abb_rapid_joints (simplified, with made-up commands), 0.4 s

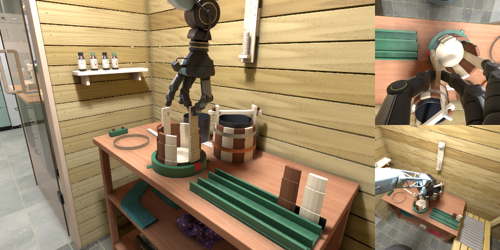R joints 47 35 -7 93 12 53 -112, 511 -540 1018, 6 8 -100, 62 77 10, 3, tips 0 -14 175, 30 97 176, 0 12 178, -30 96 176. Torso joints 525. Camera -203 -622 1191, 94 14 -31, 14 -99 0
MoveAbsJ [47.1,35.5,-7.3,93.4,12.1,53.5,-111.6], v10, fine, tool0;
g_MoveTo 3.4;
Set_thumb [0.0,-14.4,175.3];
Set_index [30.3,97.1,175.8];
Set_middle [0.0,12.3,177.6];
Set_ring [-30.3,95.8,176.2];
Set_torso [524.9];

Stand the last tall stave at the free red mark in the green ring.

MoveAbsJ [46.8,36.1,-7.1,93.4,12.0,53.2,-111.4], v30, fine, tool0;
g_MoveTo 0.0;
Set_thumb [0.0,-1.3,170.1];
Set_index [30.3,97.5,175.6];
Set_middle [0.0,-8.3,167.8];
Set_ring [-30.3,96.2,175.6];
